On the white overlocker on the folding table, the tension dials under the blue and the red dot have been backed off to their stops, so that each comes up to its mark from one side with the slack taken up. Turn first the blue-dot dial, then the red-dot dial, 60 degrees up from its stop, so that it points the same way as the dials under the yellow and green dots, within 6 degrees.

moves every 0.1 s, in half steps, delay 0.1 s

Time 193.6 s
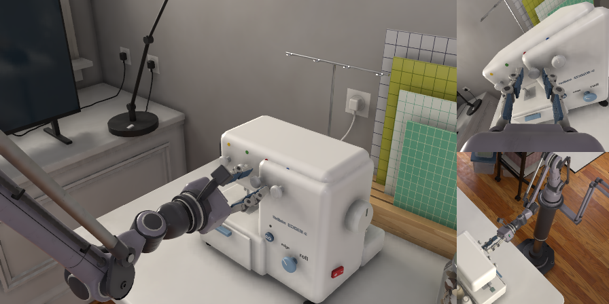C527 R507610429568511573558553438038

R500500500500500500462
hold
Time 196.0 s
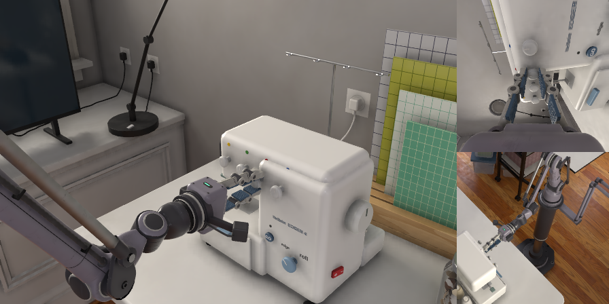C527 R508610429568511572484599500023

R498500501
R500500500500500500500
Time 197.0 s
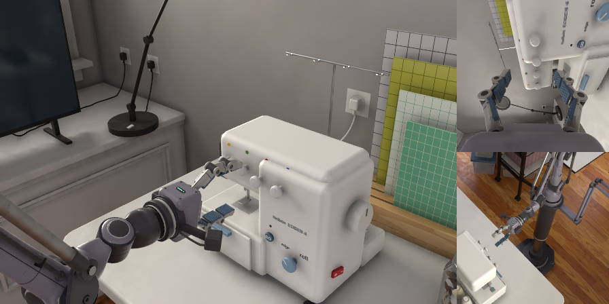C527 R497605418568512573483599500097

R484480483
R494488492
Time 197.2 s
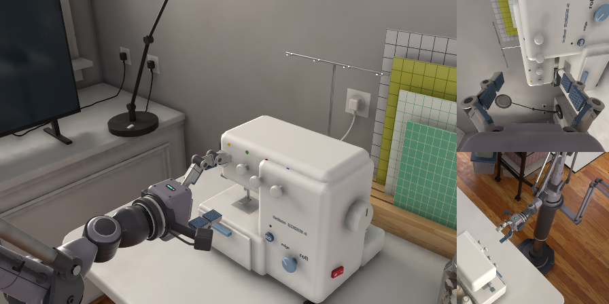C527 R494602415568512573483599500106

R499496498
hold
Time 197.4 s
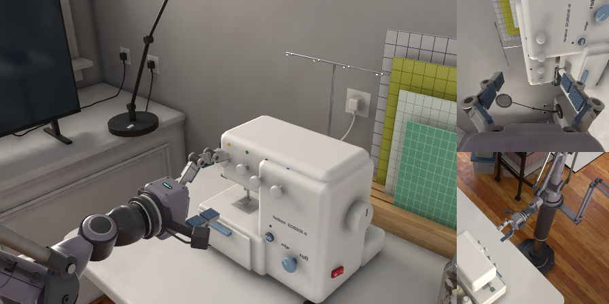C527 R493601415568512573483599500106

hold
hold
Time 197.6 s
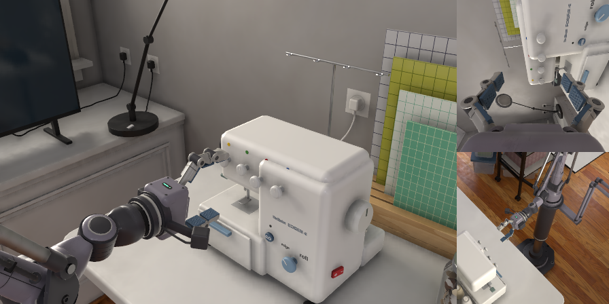C527 R493601415568512573483599500106

hold
hold
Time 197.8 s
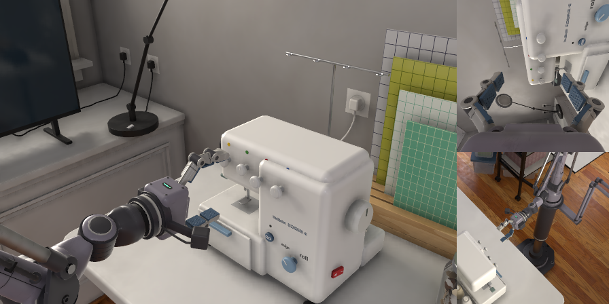C527 R493601415568512573483599500106

hold
hold
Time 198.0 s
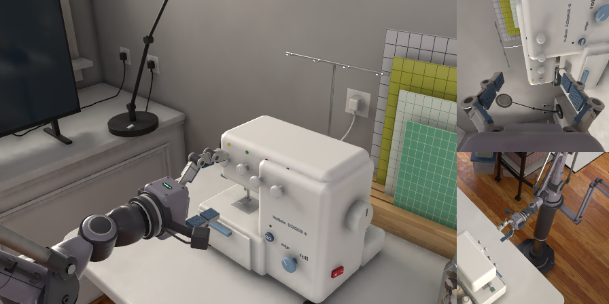C527 R493601415568511573483599500106

hold
hold
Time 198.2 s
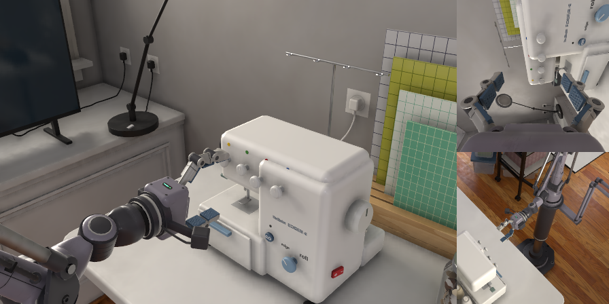C527 R493601415568511573483599500106

done
